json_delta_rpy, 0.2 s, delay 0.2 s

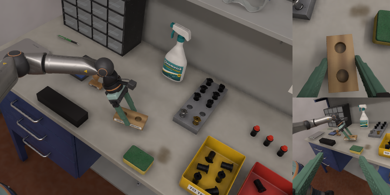R 406 -108 278, 4 96 -28, 94 -13 -31, 80. L 502 412 61, 42 -24 -87, -50 -87 0, 59. Camera 342 -280 917, 20 66 -72, 98 -18 11

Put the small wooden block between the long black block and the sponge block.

{"left": {"position": {"x": -34.4, "y": -16.5, "z": -8.8}, "rotation": {"roll": -0.1, "pitch": -0.1, "yaw": -5.3}, "grip": 0.62}}
